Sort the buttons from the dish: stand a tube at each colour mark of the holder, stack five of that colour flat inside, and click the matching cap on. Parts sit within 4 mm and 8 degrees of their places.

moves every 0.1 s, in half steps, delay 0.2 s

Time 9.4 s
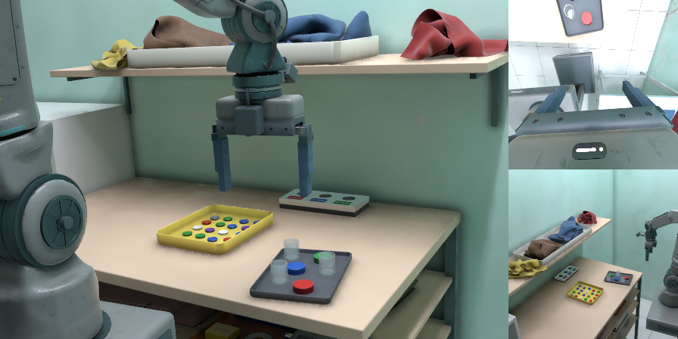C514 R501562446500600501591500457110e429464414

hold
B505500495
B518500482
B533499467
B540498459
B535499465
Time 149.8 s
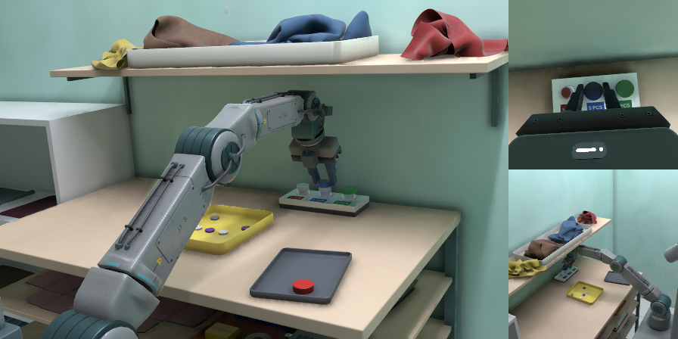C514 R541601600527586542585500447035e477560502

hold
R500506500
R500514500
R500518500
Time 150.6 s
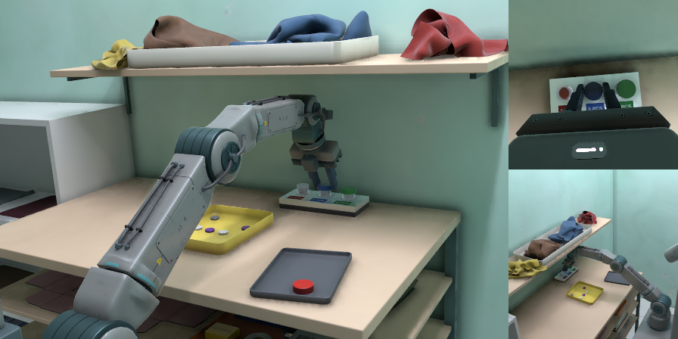C514 R541604600527587542585500447035e477560502

hold
hold
R500502500500500500508
hold
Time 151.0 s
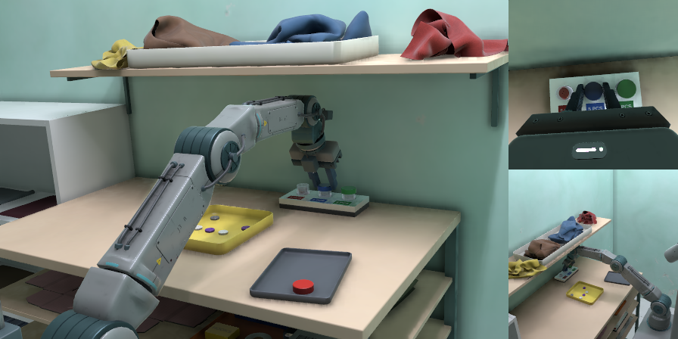C514 R541604600527587542585500447035e477560502

hold
R500498500
R500490500
R502478502
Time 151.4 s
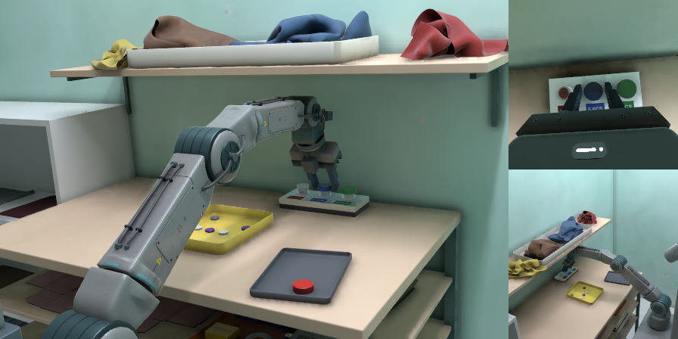C514 R541604601527587542585500447043e477560502

R502476502
hold
R500496500
hold
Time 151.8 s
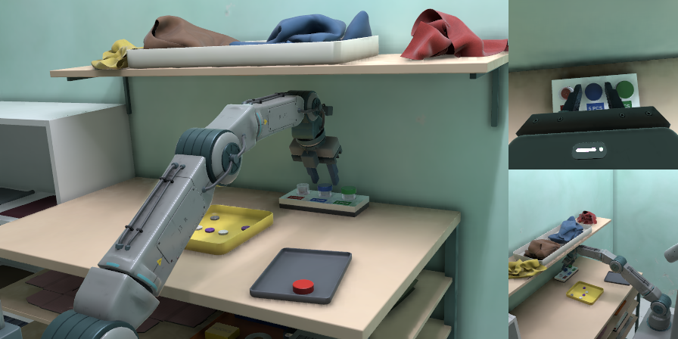C514 R541601601527586542585500447043e478561503

hold
R500500500500500500471
hold
hold
hold
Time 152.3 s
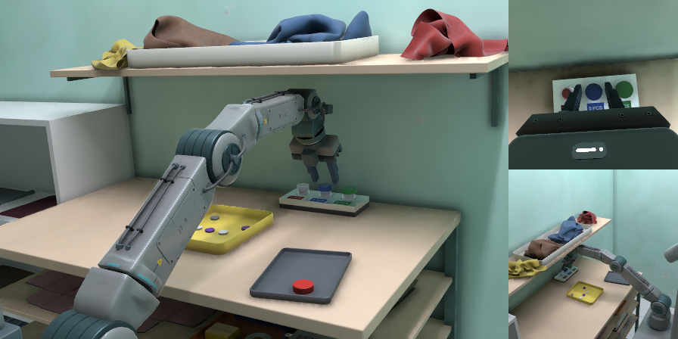C514 R541600601527587542585500447029e478561503

R500504500
R500508500
R500514500
R500518500
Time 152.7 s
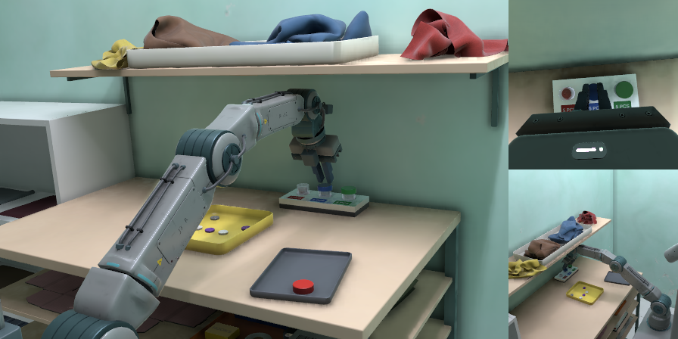C514 R541601601527587542585500447014e478561503

R500526500
R500536500
R500538500
R500538500
